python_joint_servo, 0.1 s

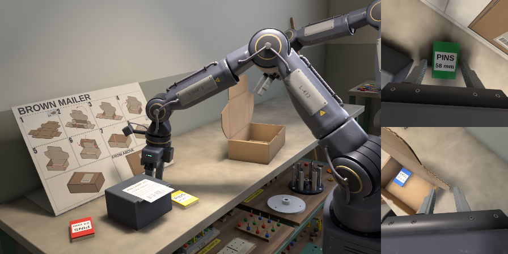R joints -21 14 -26 90 18 55 -63, 530 -196 1034, 39 43 -81, 74 -67 0, 36. L joints -19 45 -54 78 20 54 -8, 570 362 868, 16 6 -98, 38 -93 0, 70. Torso joints 422. Base. Camera -99 1005 1297, 61 -74 -28, -78 -62 -5
right.servo_j([-0.364, 0.246, -0.456, 1.573, 0.318, 0.962, -1.101])
right.gripper.move(0.036)
left.servo_j([-0.331, 0.784, -0.935, 1.355, 0.343, 0.946, -0.136])
left.gripper.move(0.070)
torso.move(0.422)
base.move(0.000, 0.000, 0.000)

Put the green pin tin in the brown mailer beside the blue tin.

left.servo_j([-0.327, 0.787, -0.929, 1.357, 0.343, 0.938, -0.135])
